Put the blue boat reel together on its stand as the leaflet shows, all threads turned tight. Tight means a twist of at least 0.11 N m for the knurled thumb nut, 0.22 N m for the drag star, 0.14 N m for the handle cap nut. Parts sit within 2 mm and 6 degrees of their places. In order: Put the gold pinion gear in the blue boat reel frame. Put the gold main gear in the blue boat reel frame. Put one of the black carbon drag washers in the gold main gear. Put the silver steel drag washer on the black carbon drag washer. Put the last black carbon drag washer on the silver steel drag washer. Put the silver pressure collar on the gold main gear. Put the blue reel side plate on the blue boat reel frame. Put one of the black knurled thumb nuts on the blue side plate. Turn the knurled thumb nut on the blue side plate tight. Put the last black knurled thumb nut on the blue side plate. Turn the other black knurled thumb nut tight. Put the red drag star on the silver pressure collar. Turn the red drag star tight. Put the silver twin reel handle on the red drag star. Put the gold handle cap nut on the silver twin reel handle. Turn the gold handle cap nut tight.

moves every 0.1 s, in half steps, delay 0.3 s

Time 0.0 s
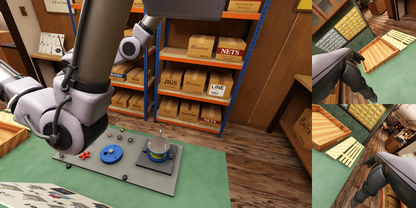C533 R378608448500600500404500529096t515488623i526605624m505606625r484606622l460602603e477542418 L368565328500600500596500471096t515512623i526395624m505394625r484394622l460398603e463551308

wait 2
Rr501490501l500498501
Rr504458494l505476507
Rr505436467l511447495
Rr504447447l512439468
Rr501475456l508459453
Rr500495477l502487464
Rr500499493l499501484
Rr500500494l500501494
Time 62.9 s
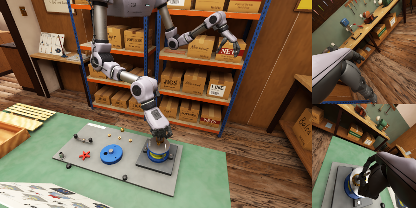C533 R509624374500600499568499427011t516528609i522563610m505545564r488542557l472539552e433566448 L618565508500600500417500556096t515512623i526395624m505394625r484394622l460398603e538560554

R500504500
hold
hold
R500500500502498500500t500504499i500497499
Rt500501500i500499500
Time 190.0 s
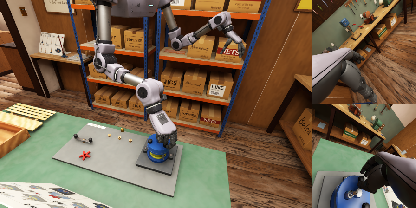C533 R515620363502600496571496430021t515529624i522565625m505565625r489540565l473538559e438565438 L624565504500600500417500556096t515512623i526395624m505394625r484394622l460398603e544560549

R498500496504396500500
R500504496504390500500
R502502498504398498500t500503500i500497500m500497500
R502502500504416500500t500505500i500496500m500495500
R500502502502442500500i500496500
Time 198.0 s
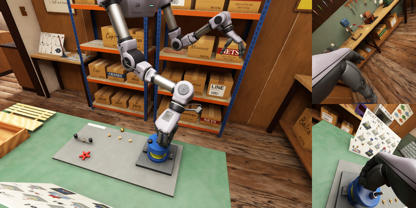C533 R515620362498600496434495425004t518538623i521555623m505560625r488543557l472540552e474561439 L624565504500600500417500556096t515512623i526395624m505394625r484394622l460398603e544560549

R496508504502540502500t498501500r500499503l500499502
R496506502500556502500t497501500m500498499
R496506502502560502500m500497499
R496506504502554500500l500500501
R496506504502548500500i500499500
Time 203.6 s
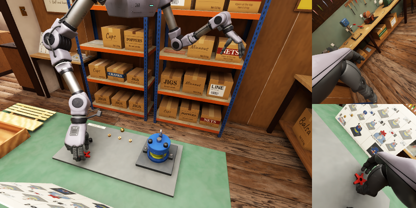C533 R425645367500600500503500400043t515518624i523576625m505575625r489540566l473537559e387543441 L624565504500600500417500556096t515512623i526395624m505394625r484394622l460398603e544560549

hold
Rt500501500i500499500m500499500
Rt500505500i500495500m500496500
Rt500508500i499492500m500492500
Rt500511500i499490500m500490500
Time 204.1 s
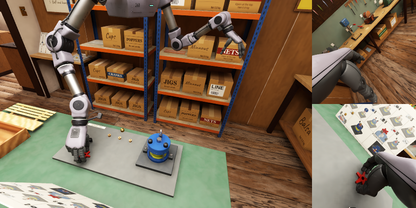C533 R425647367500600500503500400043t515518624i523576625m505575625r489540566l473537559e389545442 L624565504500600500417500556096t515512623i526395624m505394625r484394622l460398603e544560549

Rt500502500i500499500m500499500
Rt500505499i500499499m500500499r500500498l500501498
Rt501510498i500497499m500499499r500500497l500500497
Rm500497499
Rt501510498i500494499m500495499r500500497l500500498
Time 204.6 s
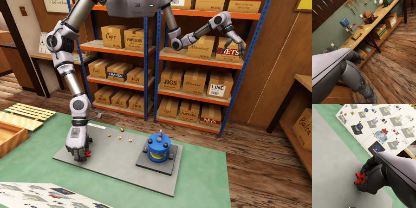C533 R425647367500600500503500400031t515524625i522569626m505569625r489540566l473537559e389545442 L624565504500600500417500556096t515512623i526395624m505394625r484394622l460398603e544560549

Rt500508498i500494499m500494499r500500497l500500498
Rl500500498
Rt500508498r500500497l500500498
Rt501509498i500494499l500501498
R500496500m500495499r500501497l500501498
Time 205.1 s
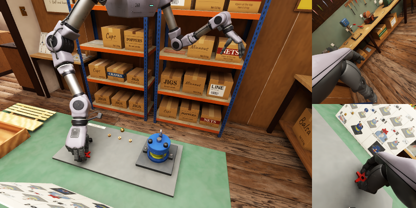C533 R425647367500600500503500400025t515529624i522568625m505568625r489541561l473538556e389545442 L624565504500600500417500556096t515512623i526395624m505394625r484394622l460398603e544560549

R500478500500498500500
R500454500500494500500r500501498l500501498
R508432500500482500500
R522418501500468500500r500501498
R540416502500458500500
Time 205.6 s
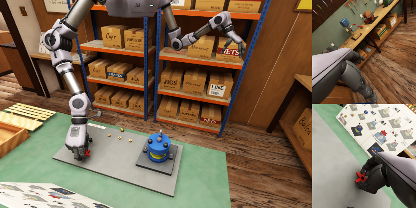C533 R425643367500600500504500400024t515528624i522567625m505567625r488541558l473539553e388543442 L624565504500600500417500556096t515512623i526395624m505394625r484394622l460398603e544560549

R554424505500452500500
R568432508500448500500
R576442506500448498500
R582450507500448498500
R586456509498446498500
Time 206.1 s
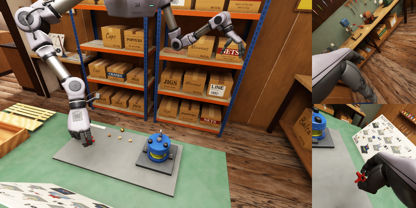C533 R435622368499600499539499408024t515528624i522567625m505567625r488542556l472539551e376523429 L624565504500600500417500556096t515512623i526395624m505394625r484394622l460398603e544560549

R586466509498450498500
R580474504500454500500
R578478506500456500500
R574480504498456500500
R578484506500454500500
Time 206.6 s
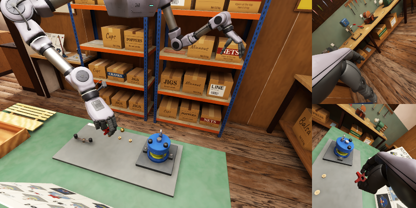C533 R457610370501600498577498436024t515528624i522567625m505567625r488542556l472539551e378513415 L624565504500600500417500556096t515512623i526395624m505394625r484394622l460398603e544560549

R582486507500452500500
R590488509500446498500
R592490509500444498500
R596494509500440500500
R596500509500436500500
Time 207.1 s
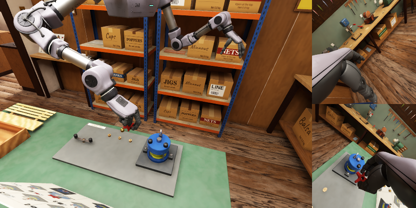C533 R476606372502600498595498470024t515528624i522567625m505567625r488543556l472539551e386524413 L624565504500600500417500556096t515512623i526395624m505394625r484394622l460398603e544560549

R590506509500436498500
R578512506500436498500
R552518503500448500500
R528520502500460500500
R510514503500478500500
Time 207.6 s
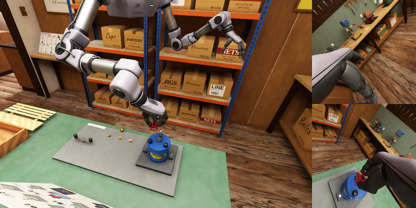C533 R502605375504600500596496527024t515528624i522567625m505567625r488543556l472539551e413548414 L624565504500600500417500556096t515512623i526395624m505394625r484394622l460398603e544560549

hold
hold
hold
R498502498
R498502498502500502500
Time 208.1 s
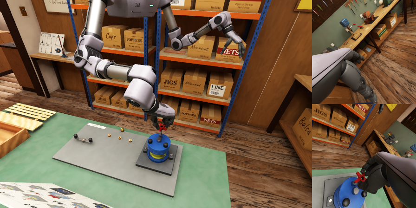C533 R510609376505600502584495555024t515528624i522567625m505567625r488543556l472539551e430554414 L624565504500600500417500556096t515512623i526395624m505394625r484394622l460398603e544560549

R498502500
R500504500
R498510500
R500516500
R500520500
R500522500
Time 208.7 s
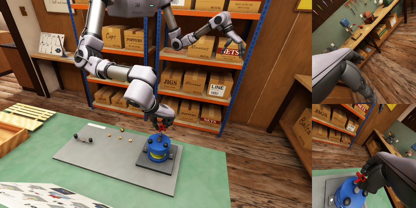C533 R509609375504600502584496554024t515528624i522567625m505567625r488543556l472539551e431554414 L624565504500600500417500556096t515512623i526395624m505394625r484394622l460398603e544560549

R500520500
R500518500500504500500
R500510500500524500500
R500504500498550500500
R498502500498574500500
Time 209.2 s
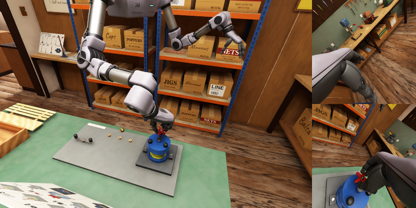C533 R509615375504600502584495554024t515528624i522567625m505567625r488543556l472539551e433555415 L624565504500600500417500556096t515512623i526395624m505394625r484394622l460398603e544560549

R500502500500592500500
R500502500500600500500
R500500500498598500500
R500500500496600500500
R500502498496596500500
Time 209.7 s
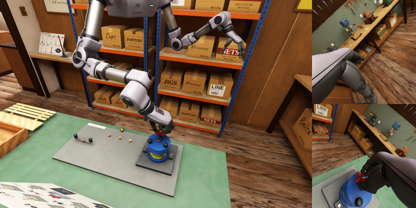C533 R509616375504600501600496505023t515529624i522568625m505566625r488543556l472539551e423558425 L624565504500600500417500556096t515512623i526395624m505394625r484394622l460398603e544560550

R500500498498582500500
R500500498498564500500
R500500498498538500500
hold
hold
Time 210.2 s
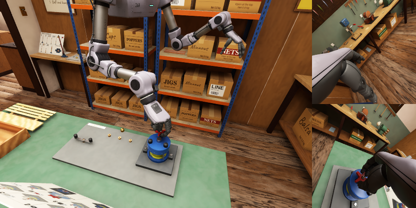C533 R509616375503600497568496426023t516529624i522568625m505566625r488543556l472539551e430566448 L624565504500600500417500556096t515512623i526395624m505394625r484394622l460398603e544560549

hold
Rt500508498i500495499r500500501l500501500
Rt500499500i500502500m500504500r500499504l500499503
Rt500489500i501509500m500511500r500499505l501498506
Rt500486500i501511500m500514500r500497507l501498506
Rt500486500i501512500m500514500r500498507l500499505
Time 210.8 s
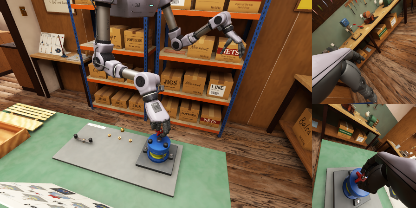C533 R509616375502600496554496416023t515529624i522568625m505565625r488542556l472540551e434567452 L624565504500600500417500556096t515512623i526395624m505394625r484394622l460398603e544560549

Rt500493501i501509500m500509501r500499505l500500503
Rt500498500i500502500m500502500
Rm500499500
hold
Rm500498500
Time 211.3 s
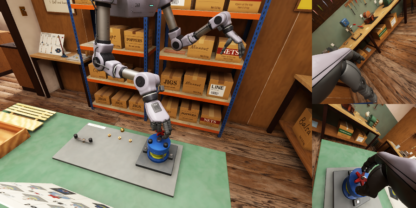C533 R509616375502600496555495416052t515514624i524580625m505581625r489540565l473537559e434567452 L624565504500600500417500556096t515512623i526395624m505394625r484394622l460398603e544560549

R502502496502500502500i500499500
R509504490506500504500
R517502491508496504500
R522500499504486502500
R530500506500476500500
R540500502500470498500
R542500492500466500500
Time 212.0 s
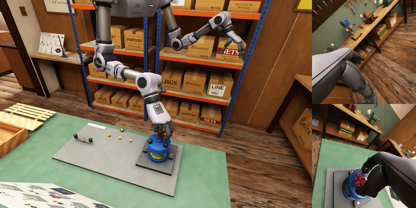C533 R511616374500600499555499416050t515514624i523579625m505579625r489540566l473538559e437567449 L624565504500600500417500556096t515512623i526395624m505394625r484394622l460398603e544560549

R537498480500464500500t501503501
R524498473500464500500t501504501
R510500468500464500500
R496500472500464500500t500505500
R479500477502464500500
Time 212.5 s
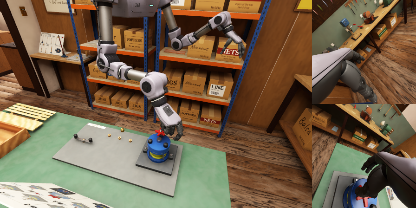C533 R519617374499600500575500433053t515511624i523579625m505579625r489540566l473538559e442566443 L624565504500600500417500556096t515512623i526395624m505394625r484394622l460398603e544560549

R469500488502462500500t498502499
R462500500500464500500
R463500516500464500500t497498500
R466502530502464500500t497495500
R476502541502464500500t498493500
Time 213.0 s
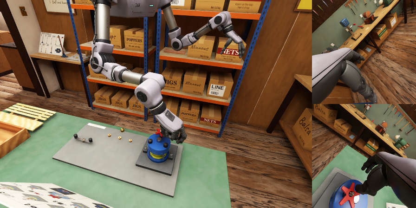C533 R520617367499600500593501462047t517518625i523579625m505579625r489540566l473538559e438563430 L624565504500600500417500556096t515512623i526395624m505394625r484394622l460398603e544560549

R485504549502464500500t500493500
R499504548502464500500t501494500
R514502545502464500500t502496501
R526500536502466500500t503498501
R535500526502464500500t504501501
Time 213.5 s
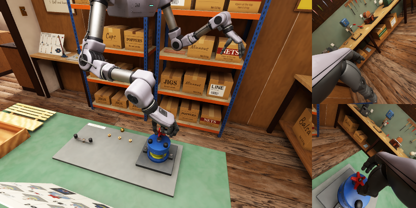C533 R512616374500600499600500496048t512517624i523579625m505579625r489540566l473538559e428560427 L624565503500600500417500556096t515512623i526395624m505394625r484394622l460398603e544560549

R537500512500464500500t504504500
R534500498500464500500t503506500
R527500483500466500500t500508500
R516498471500470500500t498507500
R502498464500476500500t496505499
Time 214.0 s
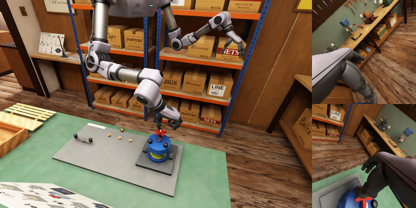C533 R518617383500600500594500533057t517507625i523579625m505579625r489540566l473538559e438562427 L624565504500600500417500556096t515512623i526395624m505394625r484394622l460398603e544560549

R490498461t496502499
R478500467t496499499
R465502476t496496500
R461502488t497495501
R460502502t498493501
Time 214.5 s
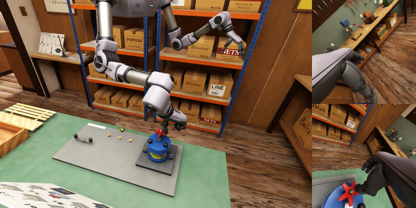C533 R521617377500600500584500555045t517520624i523579625m505579625r489540566l473538559e448558419 L624565504500600500417500556096t515512623i526395624m505394625r484394622l460398603e544560549

R463502518t500493501
R474502531
R486502535t503496500
R500502538
R514500535t504500500
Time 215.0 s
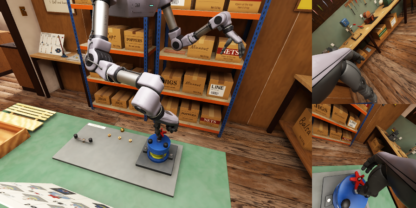C533 R512617376500600500584500554049t512515624i523579625m505579625r489540566l473538559e439557417 L624565504500600500417500556096t515512623i526395624m505394625r484394622l460398603e544560549

R527500528t504502500
R535500516t503504500
R540500504t502506500
R539500490t501507500
R533500476t500507500
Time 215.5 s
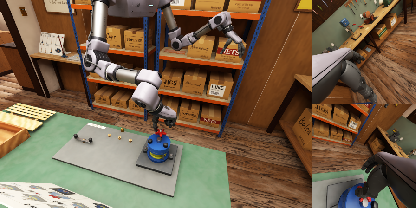C533 R513617384500600500584500554055t514509624i523579625m505579625r489540566l473538559e436560423 L624565504500600500417500556096t515512623i526395624m505394625r484394622l460398603e544560549

R522498465t498506500
R508498460
R498500468t496501500
Rt496498500
R498500496t497497500
